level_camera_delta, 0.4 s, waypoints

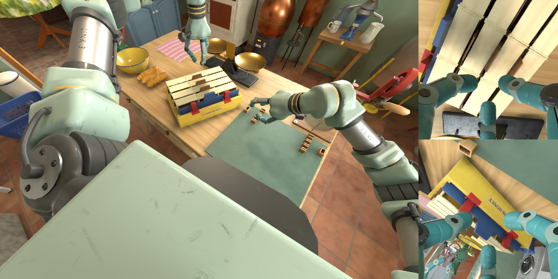R 195 412 388, -39 72 57, -73 13 -67, 39, tips 0 -28 147, 24 14 146, -24 14 146. L -42 347 615, 0 100 0, -100 0 8, 27, tips 0 21 147, 19 -11 147, -19 -11 146. Base. Head 32 59. Camera 1402, 0 86 51, 100 0 0

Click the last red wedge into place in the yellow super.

R550475440462484467499t500500500i500500500m500500500 L610544451500500501501t500500500i500500500m500500500 B500500500 E500500
